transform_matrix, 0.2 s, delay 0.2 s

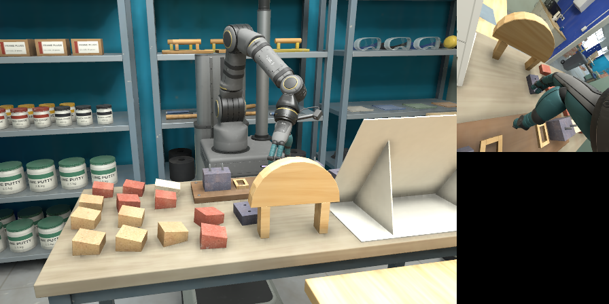R 491 57 103, -1 1 -100, 75 -66 -1, 68, tips 13 -1 105, 18 80 105, 3 80 106. Base. Camera 1356 -249 423, -94 17 -30, 19 98 -1
matrix: 0.660 0.751 -0.007 0.491 0.751 -0.660 0.012 0.057 0.005 -0.013 -1.000 0.103; gripper: 0.068; thumb: 0.013 -0.001 0.105; index: 0.018 0.080 0.105; middle: 0.003 0.080 0.106
base: 0.000 0.000 0.000

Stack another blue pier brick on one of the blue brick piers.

matrix: 0.989 0.147 0.005 0.558 0.147 -0.989 0.001 -0.043 0.005 -0.001 -1.000 0.070; index: 0.018 0.079 0.105; middle: 0.003 0.081 0.105
